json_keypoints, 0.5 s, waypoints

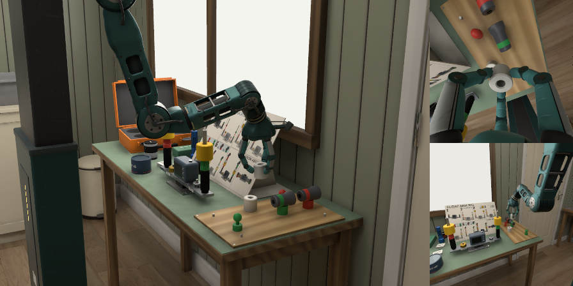R 479 -68 147, 6 -6 -100, -82 -57 -1, 35, tips 0 -27 152, 22 13 152, -22 13 152. Base. Camera -346 -1297 635, 46 85 -27, 88 -48 0
{"arm": {"points": [472.6, -61.7, 266.9, 502.2, -52.8, 147.7, 456.4, -84.1, 146.9], "thumb": [0.0, -26.6, 151.7], "index": [22.3, 12.9, 151.5], "middle": [-22.3, 12.8, 152.0]}, "base": [0.0, 0.0, 0.000]}

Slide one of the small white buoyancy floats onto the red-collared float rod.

{"arm": {"points": [462.8, 107.3, 340.9, 489.2, 118.9, 222.6, 462.2, 88.4, 220.7], "thumb": [0.0, -16.8, 147.7], "index": [10.2, 5.4, 145.6], "middle": [-9.1, 5.8, 146.7]}, "base": [0.1, 0.0, -0.001]}
